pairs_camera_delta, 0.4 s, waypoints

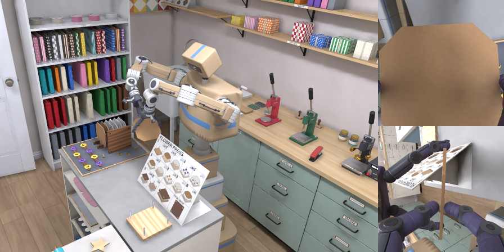R -272 -52 1917, 36 87 -35, -32 47 83, 5, tips 0 -10 146, 0 12 146. L -245 13 1892, -18 73 66, -88 19 -44, 126, tips 0 80 143, 0 -83 141. Base. Camera 2031, 5 -88 -48

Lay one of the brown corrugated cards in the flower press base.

R: position x=-1 y=-3 z=+1 rotation rx=+0.1 ry=+0.0 rz=+0.0 grip=+3 thumb thumb_x=+0 thumb_y=-2 thumb_z=+0 index index_x=+0 index_y=+1 index_z=+0 | L: position x=+0 y=+0 z=+0 thumb thumb_x=+0 thumb_y=-5 thumb_z=+2 index index_x=+0 index_y=+6 index_z=+3 | base forward=+0 left=+0 turn_left=+0.0
